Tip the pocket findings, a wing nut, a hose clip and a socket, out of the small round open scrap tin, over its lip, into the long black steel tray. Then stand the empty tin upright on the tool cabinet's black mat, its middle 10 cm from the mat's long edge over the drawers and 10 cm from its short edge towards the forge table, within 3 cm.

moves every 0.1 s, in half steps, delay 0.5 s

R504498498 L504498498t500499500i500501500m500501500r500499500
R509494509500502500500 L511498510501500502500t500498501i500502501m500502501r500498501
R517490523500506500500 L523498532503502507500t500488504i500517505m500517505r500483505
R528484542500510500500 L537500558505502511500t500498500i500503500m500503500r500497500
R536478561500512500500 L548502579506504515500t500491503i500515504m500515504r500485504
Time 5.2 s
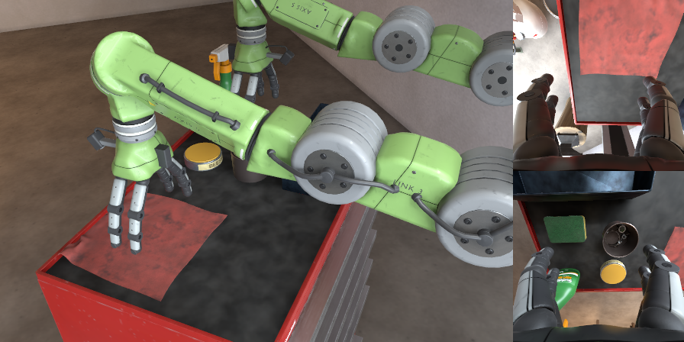C535 R492625492500600500459500409126t518426647i518574647m482574647r482426647e562579461 L452626402500600500541500591126t518574647i518426647m482426647r482574647e521579371

R541474567501514502500 L555504589509504516500t500478502i500534502m500534502r500466502
R545478567500516500500 L557506593510504517500t500499500i500503500m500503500r500498500
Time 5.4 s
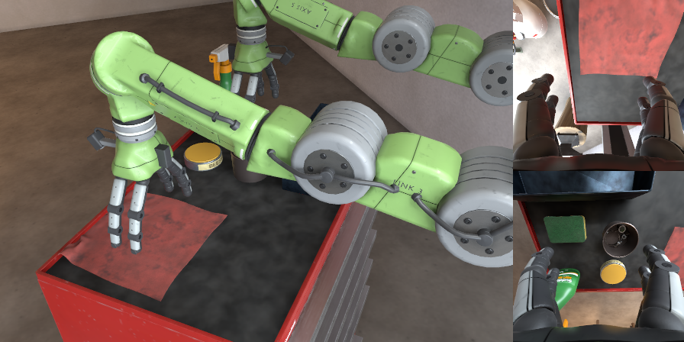C535 R493625493500600500458500409126t518426647i518574647m482574647r482426647e562578461 L452625403500600500541500591126t518573647i518427647m482427647r482573647e522579371

R546478565500516500500 L553506590510504517500t500490500i500516500m500516500r500484500
R545478563500514500500 L550508589510504517500t500516496i500475495m500475495r500525495
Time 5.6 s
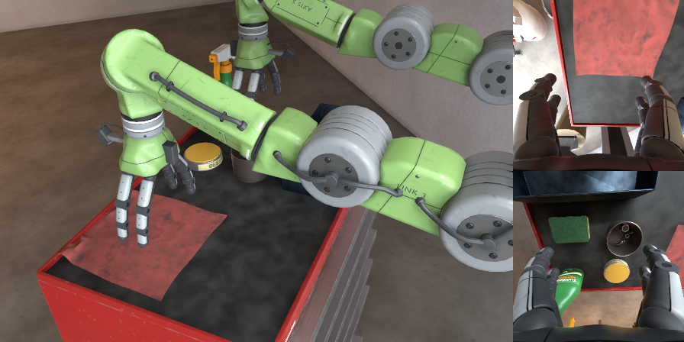C535 R495624497500600500455500411126t518426647i518574647m482574647r482426647e563578463 L455626409496600502542500591115t518566649i518436650m482436650r482564650e525583373

R547478562502514499500 L550512589510504517500r500519495
R551482561502516499500 L552514588509504516500
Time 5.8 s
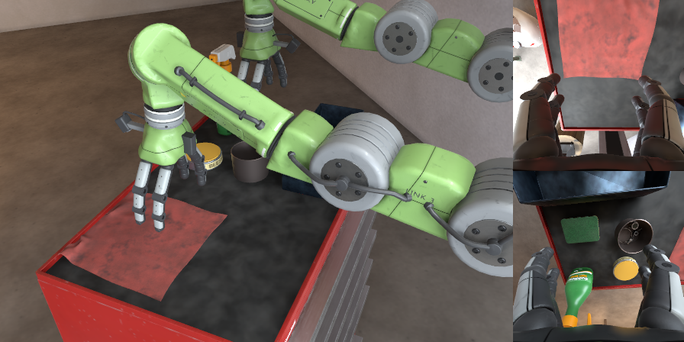C535 R499621504500600500451500413126t518426647i518574647m482574647r482426647e565576467 L460626419490599505543500590100t518560651i518444651m482444651r482556651e530588377

R552484558500516500500 L551514587509502516500t500505498
R554484557500516500500 L552514588510504517500
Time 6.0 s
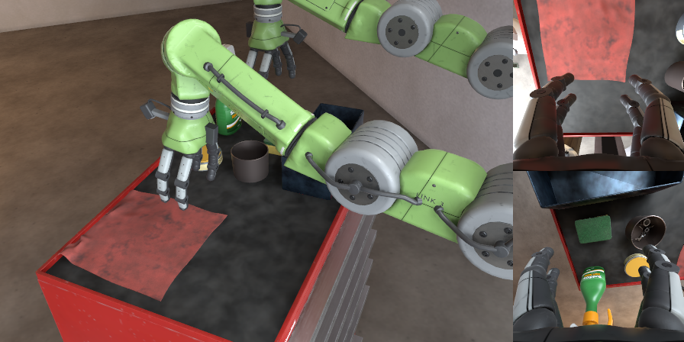C535 R503619512500600500445499416126t518426647i518574647m482574647r482426647e567575471 L466627429483598509545500589093t518559650i518450651m482450651r482551651e535592380

R556486556500516500500 L552516588510504517500i500499499m500499499
R559488555502514499500 L551518587510504517500
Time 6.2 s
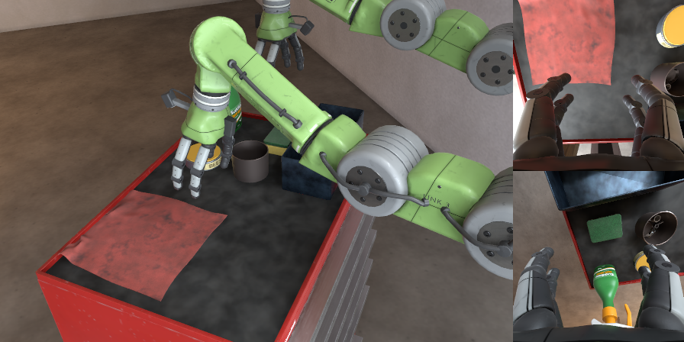C535 R508617519500600500441500419126t518426647i518574647m482574647r482426647e569573474 L471628439477597512546500589111t518565648i518439649m482439649r482561649e540596384

R554490548502514499500 L546516580511504515500
R548494540500512500500 L540516565510504513500
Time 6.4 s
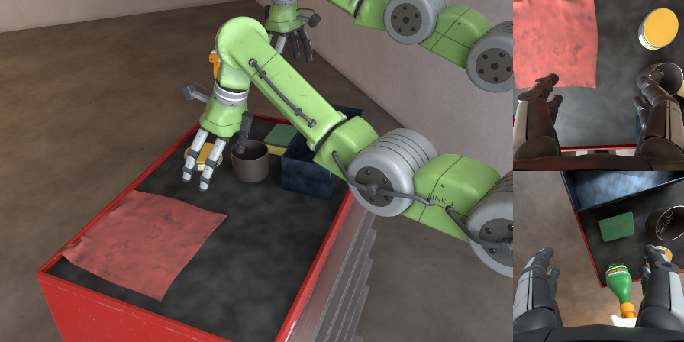C535 R513615526500600500436500423126t518426647i518574647m482574647r482426647e572572478 L476630449472595515547500588122t518569647i518431647m482431647r482569647e544599387

R539496529500510500500e515490520 L531514550507502512500
R529496520502508499500 L522510536506502508500
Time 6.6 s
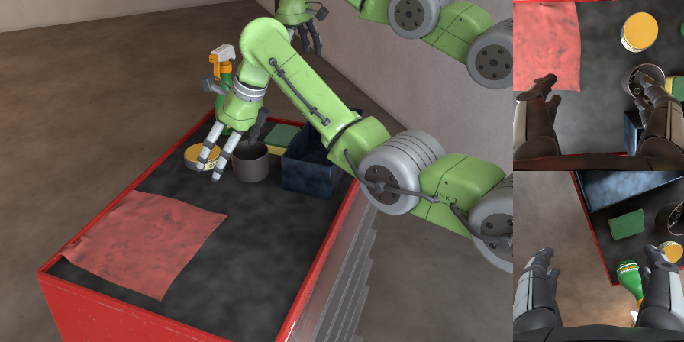C535 R519614533500600499432499427126t518426647i518574647m482574647r482426647e574571481 L481632459466592518548500588124t518570647i518430647m482430647r482570646e548601391

R517496510502504499500 L513504520504502505500
hold
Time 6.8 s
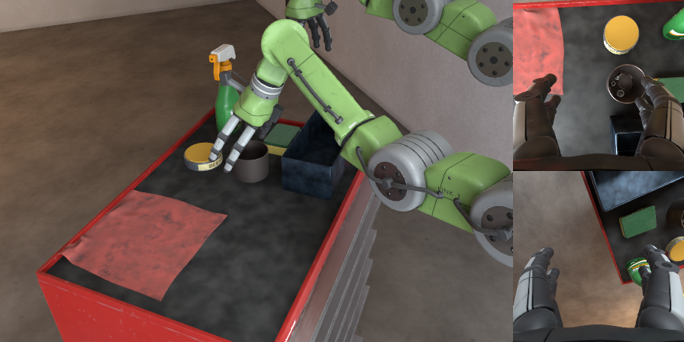C535 R525613539500600500428500431126t518426647i518574647m482574647r482426647e577571484 L487634469461589522549500587124t518570646i518430647m482430647r482570646e552603394

L501500497
hold
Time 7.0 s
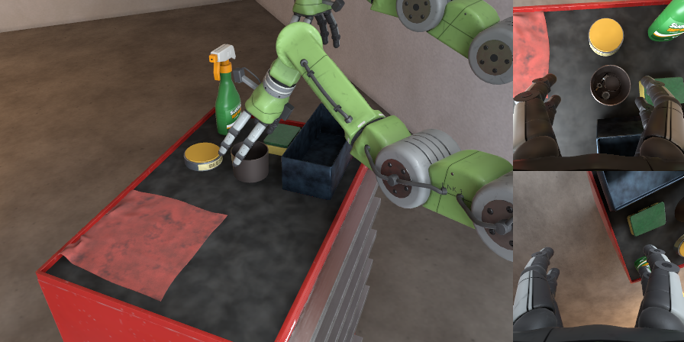C535 R530613543500600499425499434126t518426647i518574647m482574647r482426647e580570486 L490636475457587524550500587124t518570646i518430647m482430647r482570646e555604396

hold
hold
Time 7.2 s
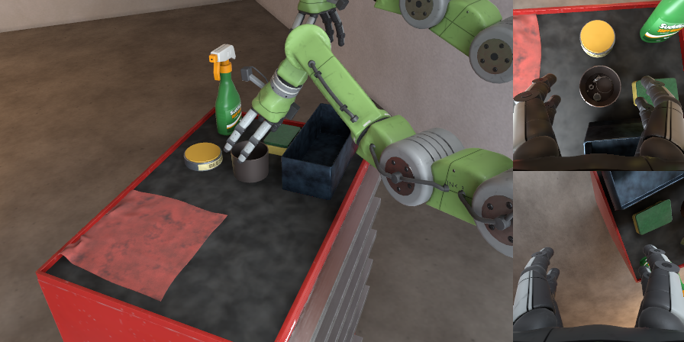C535 R531613544500600500424500435126t518426647i518574647m482574647r482426647e580569487 L491636478456586526550500586124t518570646i518430647m482430647r482570646e556604397

R505496496 L503496497
R506496493 L504496494
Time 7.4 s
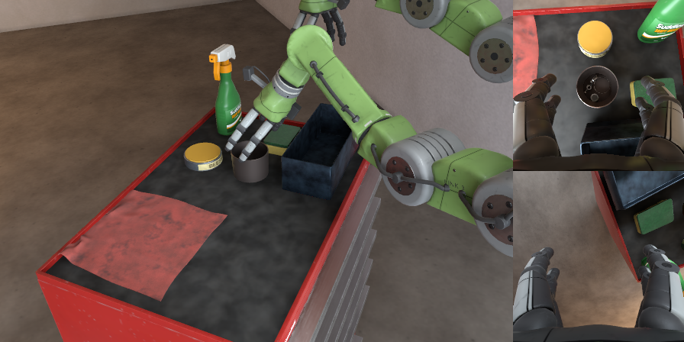C535 R531613544500600500424500435126t518426647i518574647m482574647r482426647e581569487 L491636478456586526550500586124t518570646i518430647m482430647r482570646e556604397

hold
hold
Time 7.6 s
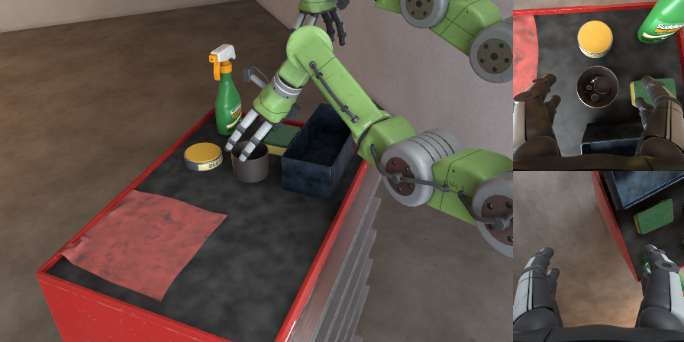C535 R531613544500600500424500435126t518426647i518574647m482574647r482426647e581569487 L491636478456586526550500586124t518570646i518430647m482430647r482570646e556604397

R502496495
hold
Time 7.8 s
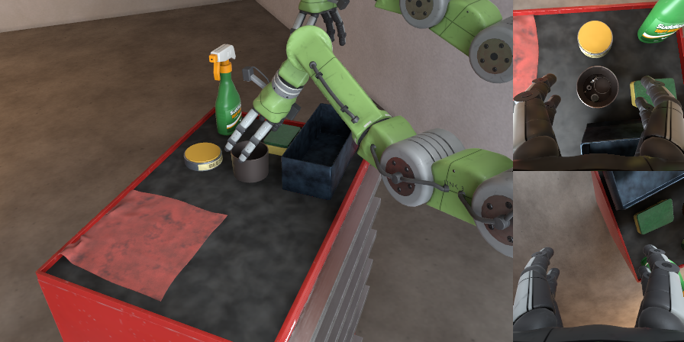C535 R532613544500600500424500435126t518426647i518574647m482574647r482426647e581569487 L491636478456586526550500586124t518570646i518430647m482430647r482570646e556604397

Lt500497500i500502500m500502500r500498500
L501508497t500492500i500508500m500508500r500492500
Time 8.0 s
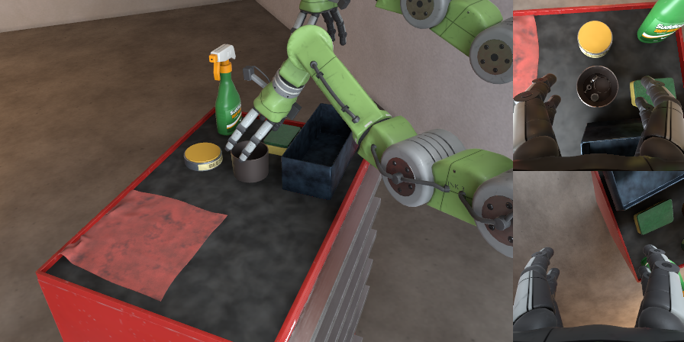C535 R532613544500600500424500435126t518426647i518574647m482574647r482426647e581570487 L492636478456586526551500586124t518570646i518430647m482430647r482570646e556605397

L499522498t500487500i500512500m500512500r500488500
L495538498t500492501i500503501m500503501r500497501
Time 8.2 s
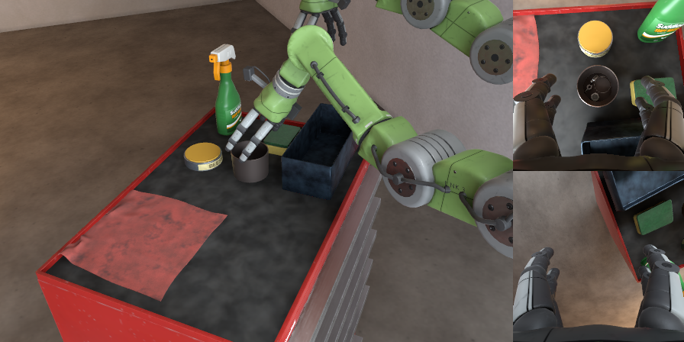C535 R532613544500600500424500435126t518426647i518574647m482574647r482426647e581569487 L492636478456586526551500586124t518570646i518430647m482430647r482570646e556605397

L492546501t500489502i500518502m500518502r500482502
L494548501t500504500i500503500m500503500r500497500
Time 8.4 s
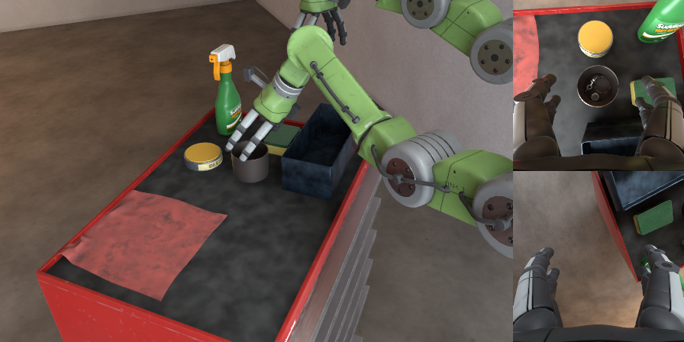C535 R532613544500600500424500435126t518426647i518574647m482574647r482426647e581569487 L492636478456586526550500586123t518570646i518431647m482431647r482569646e556605397

L496542500t500502499i500502499m500502499r500498499
L496532500t500502498i500496498m500496498r500504498
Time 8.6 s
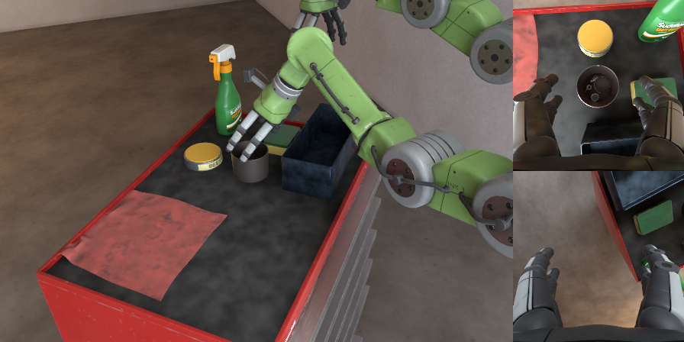C535 R532612544500600500424500435126t518426647i518574647m482574647r482426647e581569487 L491639478456586526550500586109t518562647i518438647m482438647r482562647e556605397

L497522499t500496500i500506500m500506500r500494500
L501512497t500481501i500529499m500529499r500471499
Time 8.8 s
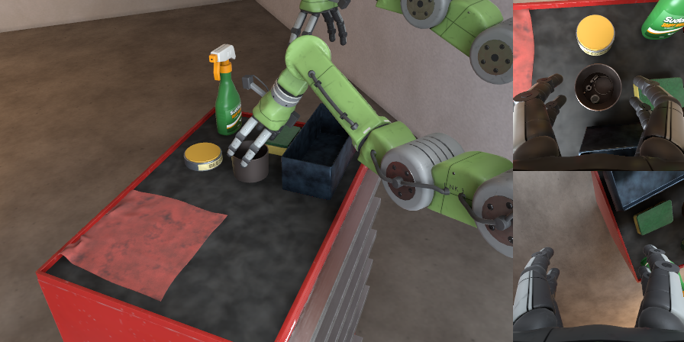C535 R532612544500600500424500435126t518426647i518574647m482574647r482426647e581569487 L490644479456586526550500586101t518557647i518440648m482440648r482559648e556606396

Lt500499500i500499500m500499500r500501500
hold
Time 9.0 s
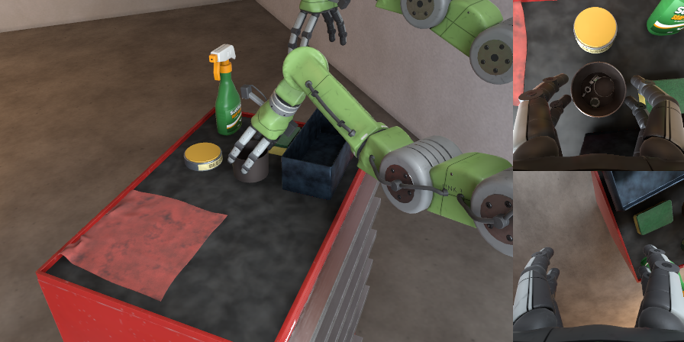C535 R532613544500600500424500435126t518426647i518574647m482574647r482426647e581569487 L490649479456586526550500586098t518560647i518445648m482445648r482555647e556608396

Li500484499m500484499r500514499
Li500492499m500492499r500507499
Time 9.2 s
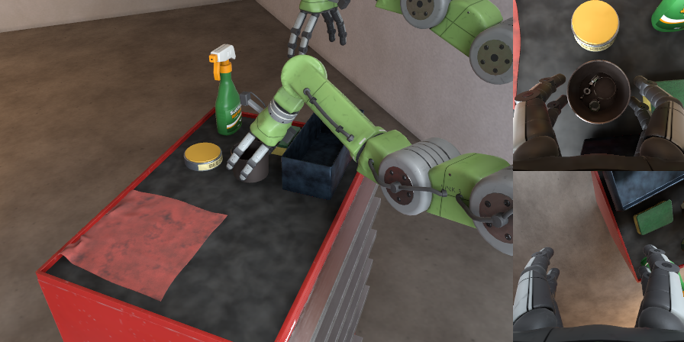C535 R532613544500600500424500435126t518426647i518574647m482574647r482426647e581569487 L489651479456586526550500586097t518558646i518445647m482445647r482555647e556608396

Lt500498500i500500499m500500499r500499500
Lt500492500i500504500m500504500r500495500
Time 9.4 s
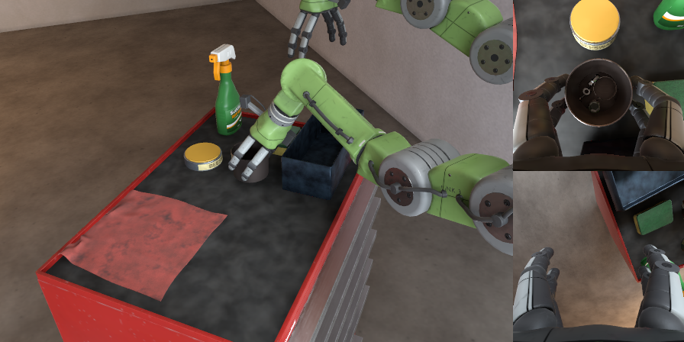C535 R532613544500600500424500435126t518426647i518574647m482574647r482426647e581569487 L489652479456586526550500586074t518548648i518457648m482457647r482545647e556608396

Lt500491500i500505500m500505500
Lt500496500i500505500m500506500r500495500
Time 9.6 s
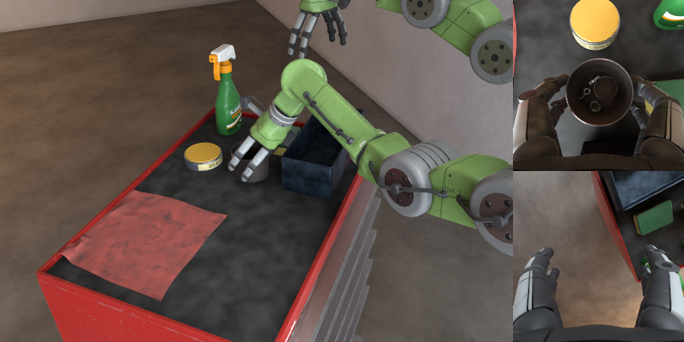C535 R532613544500600500424500435126t518426647i518574647m482574647r482426647e581569487 L489652479456586526550500586094t518556647i518446647m482445647r482555647e556608396

Li500505500m500505500r500495500
Li500505500m500505500r500495500
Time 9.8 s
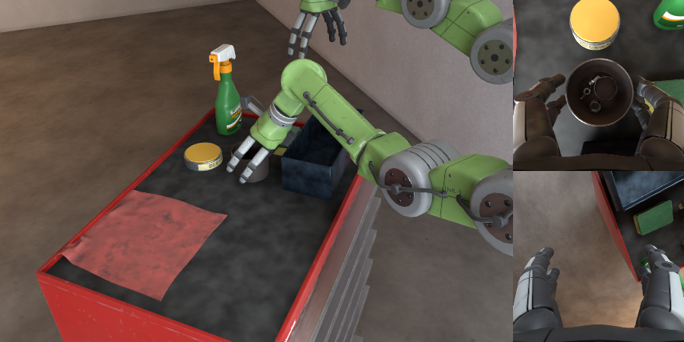C535 R532613544500600500424500435126t518426647i518574647m482574647r482426647e581569487 L489652479456586526550500586097t518556647i518443647m482443647r482557647e556608396

Li500505500m500505500r500495500
Lt500498500i500505500m500505500r500495500
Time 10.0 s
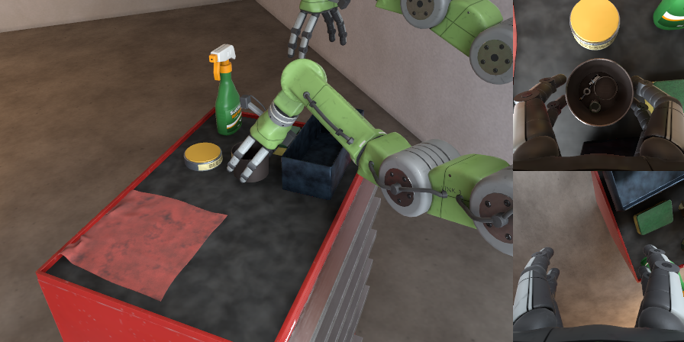C535 R532613544500600500424500435126t518426647i518574647m482574647r482426647e581569487 L489652479456586526550500586088t518550647i518446647m482446647r482553647e556608396

Lt500497500i500505500m500505500r500495500
Lt500496500i500505500m500505500r500495500
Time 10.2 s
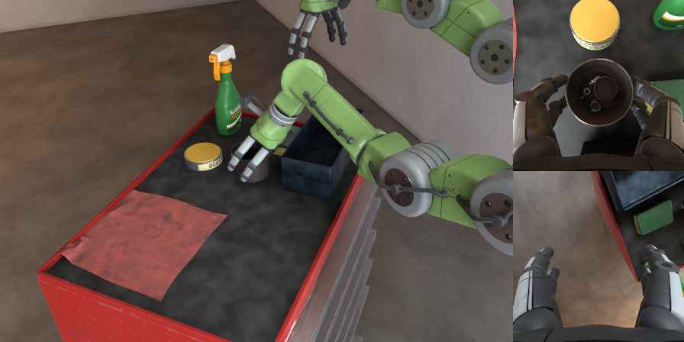C535 R532613544500600500424500435126t518426647i518574647m482574647r482426647e581569487 L489652479456586526550500586084t518549647i518449646m482449646r482551647e556608396

Lt500496500i500505500m500505500r500501500
Li500501500m500501500r500501500
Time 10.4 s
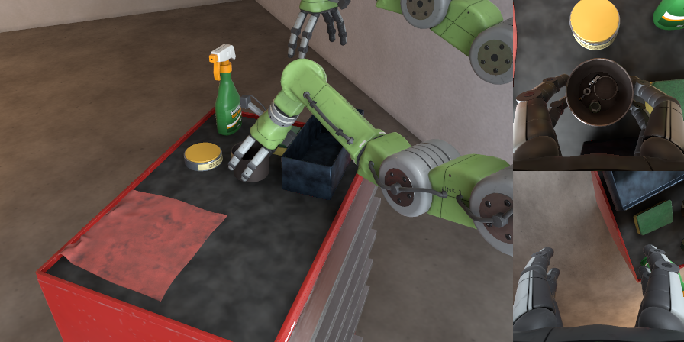C535 R532613544500600500424500435126t518426647i518574647m482574647r482426647e581569487 L489652479456586526550500586082t518549647i518452647m482452646r482548647e556608396

Lt500499500i500503500m500503500r500496500
Lt500496500i500509500m500509500r500490500
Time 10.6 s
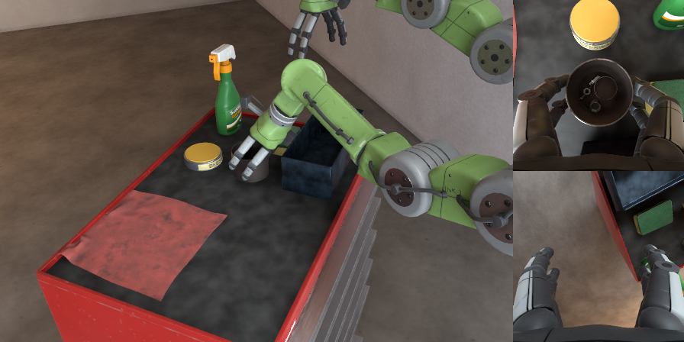C535 R532613544500600500424500435126t518426647i518574647m482574647r482426647e581569487 L489652479456586526550500586077t518548647i518455646m482455646r482545647e556608396

Lt500491500i500514499m500514499r500485499
Li500515499m500515499r500485499
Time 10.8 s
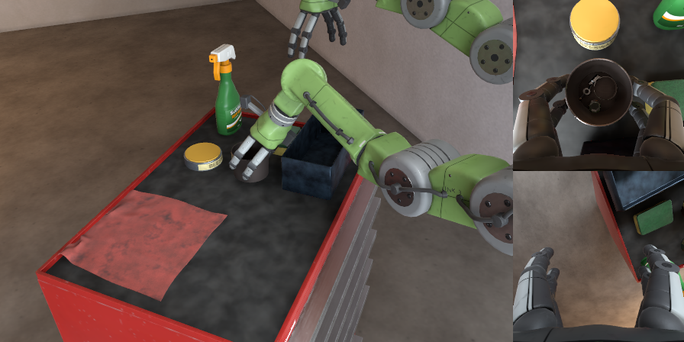C535 R532613544500600500424500435126t518426647i518574647m482574647r482426647e581569487 L489652479456586526550500586074t518546647i518456647m482456647r482545647e556608396

L501496497
L501482497
